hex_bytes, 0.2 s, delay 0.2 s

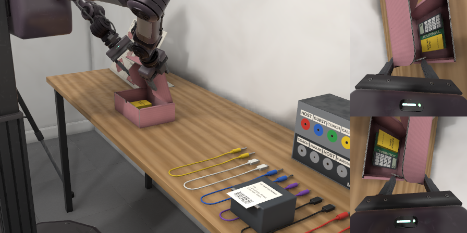R -50 471 1565, 23 74 63, 52 -64 56, 72. L -152 471 1740, 67 74 -9, -74 65 -19, 71. Base. Camera 1446, 0 37 93, 100 -1 0

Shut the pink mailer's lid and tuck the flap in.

7FE6D78237E47F080A5A47FB93982B8127EC80A5C0800800800
